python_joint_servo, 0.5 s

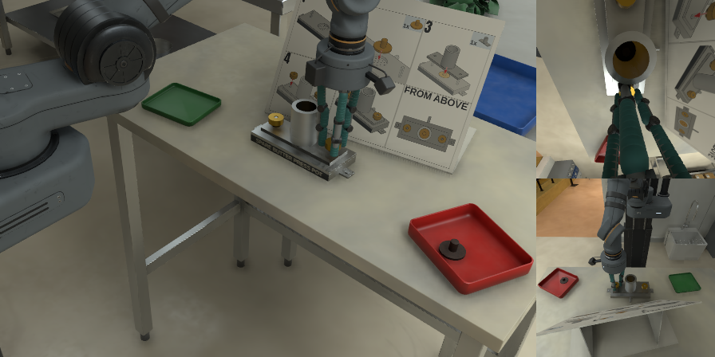R joints 17 -3 52 88 -12 47 -159, 620 -154 55, 0 0 -100, 75 67 0, 29. Torso joints 867. Base. Camera -226 -688 722, 61 50 -61, 66 -75 4
arm.servo_j([0.304, -0.050, 0.900, 1.535, -0.217, 0.828, -2.769])
arm.gripper.move(0.029)
torso.move(0.867)
base.move(0.000, 0.000, 0.000)

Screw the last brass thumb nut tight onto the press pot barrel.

arm.servo_j([0.290, -0.031, 0.913, 1.532, -0.212, 0.815, -2.662])
arm.gripper.move(0.000)
